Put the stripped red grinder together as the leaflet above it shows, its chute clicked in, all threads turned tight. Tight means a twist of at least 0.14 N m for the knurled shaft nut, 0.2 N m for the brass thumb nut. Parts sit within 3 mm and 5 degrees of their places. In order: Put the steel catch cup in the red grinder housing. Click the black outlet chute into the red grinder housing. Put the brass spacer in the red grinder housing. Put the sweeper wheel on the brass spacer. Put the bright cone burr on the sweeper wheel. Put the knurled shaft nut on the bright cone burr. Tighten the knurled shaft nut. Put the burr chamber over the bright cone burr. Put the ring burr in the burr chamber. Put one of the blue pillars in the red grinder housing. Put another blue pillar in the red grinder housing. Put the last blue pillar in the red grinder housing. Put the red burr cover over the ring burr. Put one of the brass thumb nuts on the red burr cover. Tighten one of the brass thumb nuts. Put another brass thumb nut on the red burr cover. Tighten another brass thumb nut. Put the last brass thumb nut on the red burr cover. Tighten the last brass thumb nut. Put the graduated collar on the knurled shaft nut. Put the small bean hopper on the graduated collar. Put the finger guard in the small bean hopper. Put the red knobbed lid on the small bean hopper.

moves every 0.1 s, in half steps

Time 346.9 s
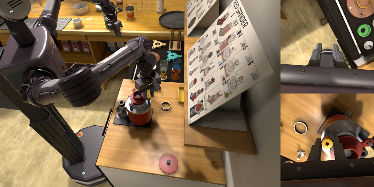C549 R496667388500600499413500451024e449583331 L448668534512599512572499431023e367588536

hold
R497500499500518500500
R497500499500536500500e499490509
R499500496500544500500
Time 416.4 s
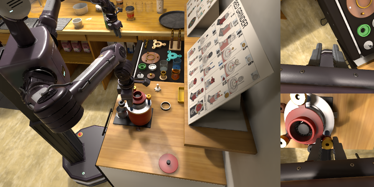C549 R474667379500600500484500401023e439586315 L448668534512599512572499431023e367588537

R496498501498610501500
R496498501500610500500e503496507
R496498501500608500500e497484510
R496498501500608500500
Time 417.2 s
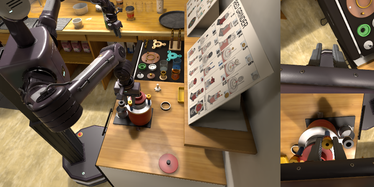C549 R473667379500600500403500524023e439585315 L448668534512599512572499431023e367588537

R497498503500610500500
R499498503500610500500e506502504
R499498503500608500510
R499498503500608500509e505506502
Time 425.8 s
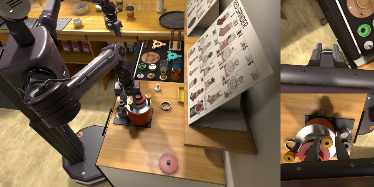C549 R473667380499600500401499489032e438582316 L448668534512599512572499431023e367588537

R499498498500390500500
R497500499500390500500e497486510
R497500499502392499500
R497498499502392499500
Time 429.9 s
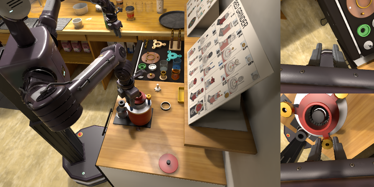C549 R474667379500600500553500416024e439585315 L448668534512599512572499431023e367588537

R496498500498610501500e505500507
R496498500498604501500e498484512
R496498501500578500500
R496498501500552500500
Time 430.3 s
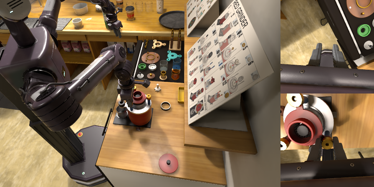C549 R474667379500600500483500401024e438585315 L448668534512599512572499431023e367588537

R496498501500540500500e505496507
R496498501500536500500
R496498501500534500500
R496498501500540500500
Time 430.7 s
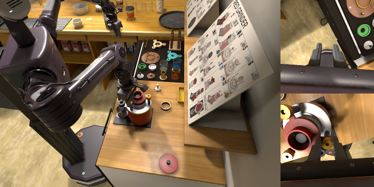C549 R474667379500600500456500410024e439585315 L448668534512599512572499431023e367588537

R496498501498566501500
R496498501498594501500e505498507
R496498501500606500500e499488509
R496498501500608500500
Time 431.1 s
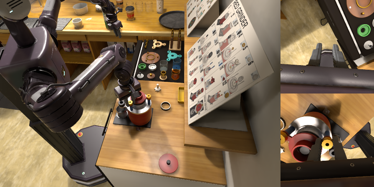C549 R474667379500600500411500454024e439585315 L448668534512599512572499431023e367588537

R497498503500608500500e505500507
R497498503500610500500
R497498503500608500500e505500507
R497498503500608500500e501488508
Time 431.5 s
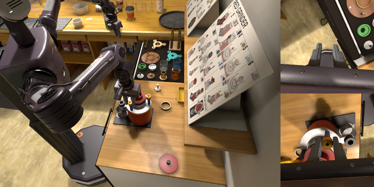C549 R473668379500600500406500534024e439585315 L448668534512599512572499431023e367588537

R499498503500608500500
R499498503500610500510e504500505
R499498503500610500508
R499498503500602500500
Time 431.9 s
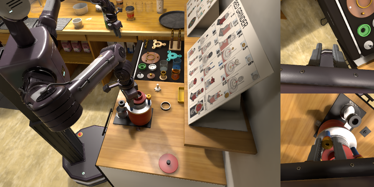C549 R473668379500600500462500592024e439585315 L447668534512599512572499431023e367588537

R499498503500564500500
hold
hold
hold
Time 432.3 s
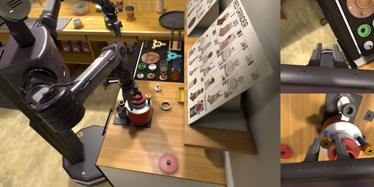C549 R473667380500600500489500599032e440586315 L448668534512599512572499431023e367588537

hold
hold
hold
R499500498500454500500e498488505
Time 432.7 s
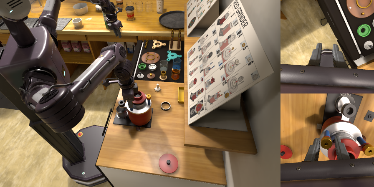C549 R474668380500600500485500599032e440586315 L448668534512599512572499431023e367588537

R499500498500408500500
R497498499500392500500
R497498499502392499500e498490505
R497500497502392499500
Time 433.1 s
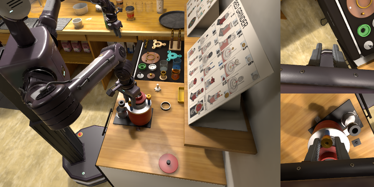C549 R474667380500600500418500557032e439584315 L448668534512599512572499431023e367588537

R497498497500390500500
R497498499500390500500e500488511
R498498501500392500500
R497500499500392500500e497486510
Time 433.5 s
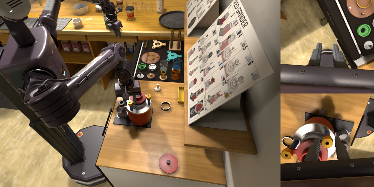C549 R473667380499600500402499478032e438582316 L448668534512599512572499431023e367588537

R497500499500392500500
R497498499502390499500
R499498498502390499500e497486508
R499500496500392500500
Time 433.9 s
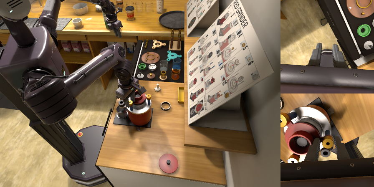C549 R474667380499600500450500413032e437579317 L448668534512599512572499431023e367588537

R497500497500392500500
R497498499502392499500e503502501
R497498499502390499500
R499500498500390500500
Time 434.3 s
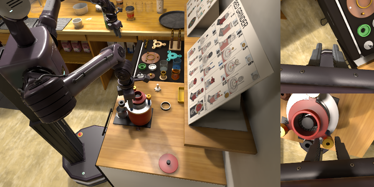C549 R473668379499600500530500405032e436579317 L448668534512599512572499431023e367588537

R499500498500392500500
R497498499502392499500e503504501
R497498499502390499500
R497498499500390500500
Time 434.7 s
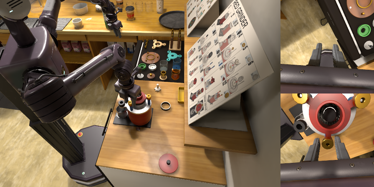C549 R473668380500600500591500458032e436579317 L447668534512599512572499431023e367588537

R497498499500392500500
R497500499500392500500e506508500
R499500498500390500500
R499500498502390499500
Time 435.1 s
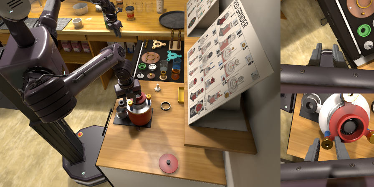C549 R474668380500600500592500539032e436579318 L448668534512599512572499431023e367588537

R499498498502392499468
R497498497500392500500e498484512
R497498499500398500500e505496507
R498498501500436500500
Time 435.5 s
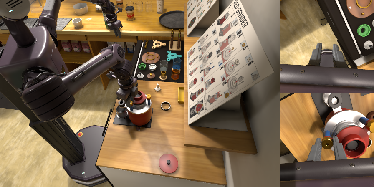C549 R473668379500600500540500591024e436577318 L447668534512599512572499431023e367588537

hold
hold
hold
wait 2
R498498501500546500500
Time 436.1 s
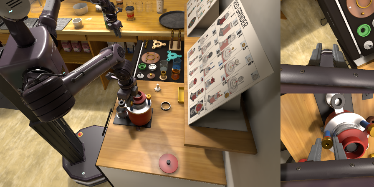C549 R473668379500600500541500591024e436578318 L448668534512599512572499431023e367588537

R498498501500592500500
R498498501500610500500
R498498501500612500500
R498498501500610500500
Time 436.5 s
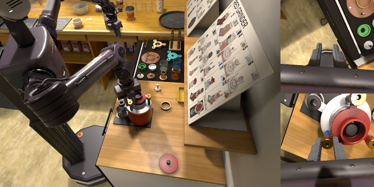C549 R473668379500600500594500533024e437581316 L448668534512599512572499431023e367588537

R498498501500608500500e506506504
R498498501500610500500
R497498499500606500500
R497500497500580500500
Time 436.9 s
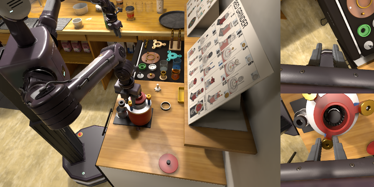C549 R474667380500600500591500458024e438584315 L448668534512599512572499431023e367588537

R497500497500552500500
R497498497500492500500
hold
hold
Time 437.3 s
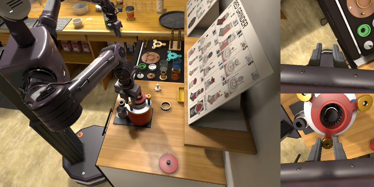C549 R474667379500600500590500456023e439585315 L448668534512599512572499431023e367588537

hold
hold
R498498501500516500500
R498498501500536500500
R497498499500546500500
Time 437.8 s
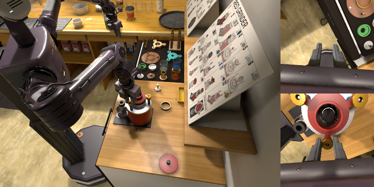C549 R474667380500600500582500442024e439585315 L448668534512599512572499431023e367588537

R497498499500484500500
hold
hold
hold
hold
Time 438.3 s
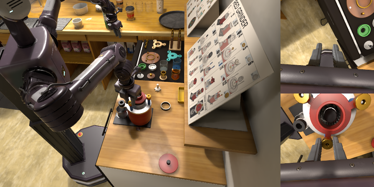C549 R474667380500600500588500452023e439585315 L448668534512599512572499431023e367588537

R497500499500524500500
R497500499500548500500e501498504
R497498499500556500500
R497498499500552500500
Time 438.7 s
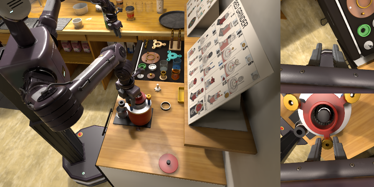C549 R474667380500600500572500430024e439585315 L448668534512599512572499431023e367588537

R496498500500534500500
R496498500500512500510
R496498500500502500508
hold
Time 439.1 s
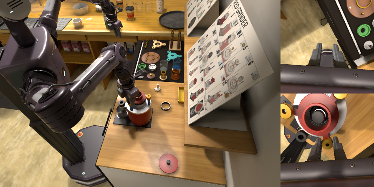C549 R474667380500600500560500420023e439586315 L448668534512599512572499431023e367588537

hold
hold
hold
R499500498
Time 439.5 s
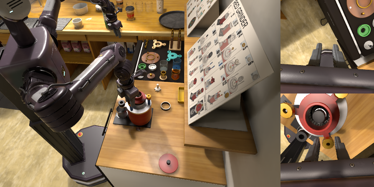C549 R474667380500600500560500420032e439586315 L447668534512599512572499431023e367588537

hold
hold
hold
R497488499e497488503
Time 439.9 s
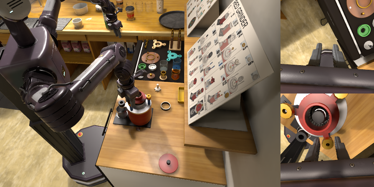C549 R474667380500600500560500420032e439586315 L448668534512599512572499431023e367588537

R497476499e491478506
R497468499e488474507
R497468499e490478506
R497472499e492480507
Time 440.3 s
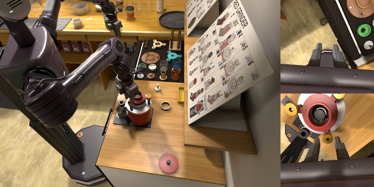C549 R474661380500600500560500420032e437581316 L447668534512599512572499431023e367588537

R497480499e494484507
Re498492505
hold
hold
B500500499
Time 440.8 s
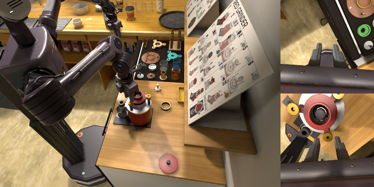C549 R474659380500600500560500420032e435579316 L448668534512599512572499431023e367588537

B500500492
B500501478
R499498496 B500501462
B500502449
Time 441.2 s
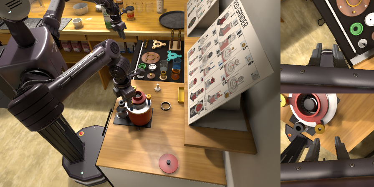C549 R470659371500600500554500416032e429579312 L457668527513599511566499425023e374588536

B500502440
B500502433
B500502430
B500503431
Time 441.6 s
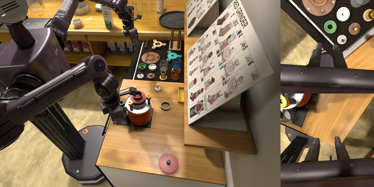C549 R460659349500600500535500406032e408579300 L479668504515599508550499413023e399588531

B500502437
B500502445
B500501457
B500501471
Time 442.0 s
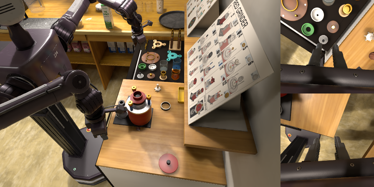C549 R449659334500600500520500402032e389579294 L492668485516599506536500407023e419588523

B500500487
hold
hold
hold
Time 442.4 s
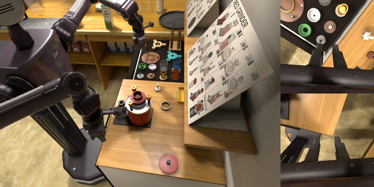C549 R448659333500600500519500402032e386579293 L493668484516599505535499406023e421588521

hold
hold
L502504484501508497540
L510512466501518497540
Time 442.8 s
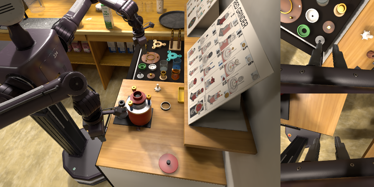C549 R448659333500600500519500402032e386579293 L493669481517598505531499405023e422588521

L518520443501532497540
L528526424501542493540e544508469
L531532412501548491540e550520469
L532534407501550491529e552522464
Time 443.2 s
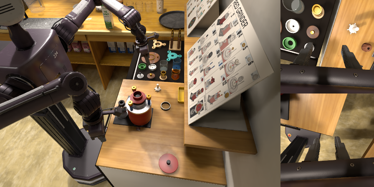C549 R448659333500600500519500402032e386579293 L500676464522597500499500400070e430589515

L532534407499550492500e551528462
L530532408497550493500e548526459
L529532406497552493500e546518453
L531532406496552491500e545512445
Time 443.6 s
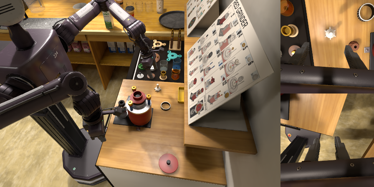C549 R448659333500600500519500402032e386579293 L507683444525596489461500408077e440594506

L531534406496550491500e541512442
L529534406494550491500e540514439
L529532406495552493500e537520437
L528532409495550493500e537528436
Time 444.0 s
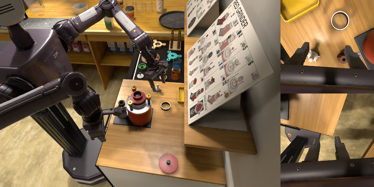C549 R448659333500600500519500402032e386579293 L514691423523594477429500429077e449597493

L525532417493544494500e532528435
L524532430493538494500
L515536453497526497500
L509538475497512499500
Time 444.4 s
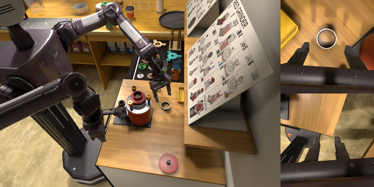C549 R448659333500600500519500402032e386579293 L518700409519593469414500449077e454603481

L504532490497504499500
L503522497
L500510500
hold
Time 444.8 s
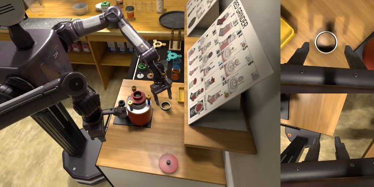C549 R448659333500600500519500402032e386579293 L519704408519593468414500449077e456606478

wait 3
L500498504
hold
L498500505
hold
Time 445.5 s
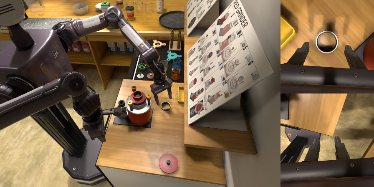C549 R448659333500600500519500402032e386579293 L519704408519593468414500449077e456606479

hold
L498498501
L499504498
L502518495
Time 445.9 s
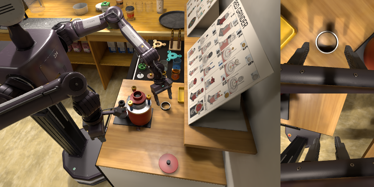C549 R448659333500600500519500402032e386579293 L519705408519593468414500449077e456607478

L503528492
L505530491
L503526492
L502518495e504526490
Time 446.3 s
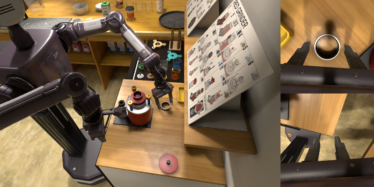C549 R448659333500600500519500402032e386579293 L521712406519593468414500449077e457611475

L499510498e503522492
L498504501e502516495
Le501506493
hold
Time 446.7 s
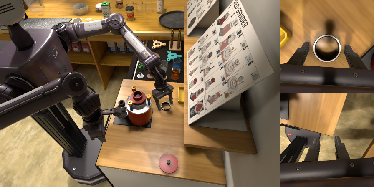C549 R448659333500600500519500402032e386579293 L521713405519593468414500449077e457614474

hold
L497498503500502500500
L499498503500502500460
L499498503500500500460
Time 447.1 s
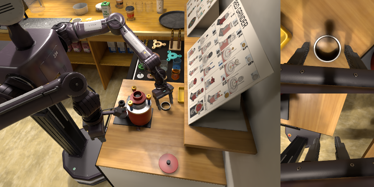C549 R448659333500600500519500402032e386579293 L521712405519593468413500450077e457613474

L496500501500500500460
hold
L499498503500500500460
L499498503500500500460
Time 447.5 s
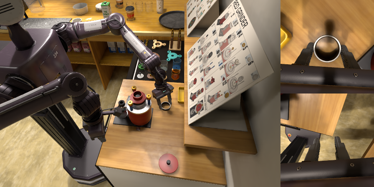C549 R448659333500600500519500402032e386579293 L521713405519593468413500450058e457614474

L496498501500500500490
L496498501499500498490
L499498503499500498490
L499498503
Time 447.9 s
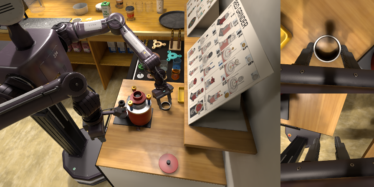C549 R448659333500600500519500402032e386579293 L521713405519593468413500450058e457613475

hold
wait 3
L496482501
L496462501
L490438502
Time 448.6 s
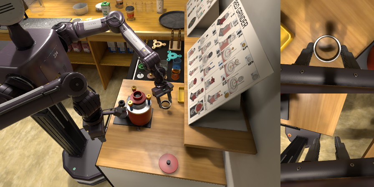C549 R448659333500600500519500402032e386579293 L521707405519593468413501450058e457611476

L477420503
L467408503
L460406503501500502500
L460404501
